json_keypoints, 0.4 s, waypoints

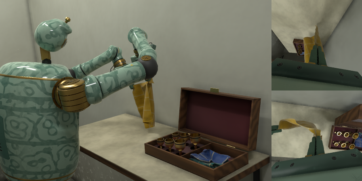R 576 -52 299, 18 -2 -98, 33 -94 8, 2. L 588 97 240, 10 -55 -83, 99 1 11, 2. Base. Camera -420 -1295 586, 58 79 -21, 79 -61 -8
{"right": {"points": [554.5, -48.9, 416.7, 572.8, -41.5, 297.8, 580.0, -61.9, 299.6]}, "left": {"points": [576.1, 163.0, 339.7, 598.3, 97.3, 241.1, 576.8, 97.2, 238.8]}, "base": [0.0, 0.0, 0.000]}

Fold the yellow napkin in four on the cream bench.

{"right": {"points": [571.8, -56.6, 393.6, 592.6, -50.3, 275.1, 601.1, -68.3, 277.4]}, "left": {"points": [583.3, 146.1, 361.1, 612.7, 103.5, 252.4, 592.9, 103.0, 249.1]}, "base": [0.0, 0.1, 0.000]}
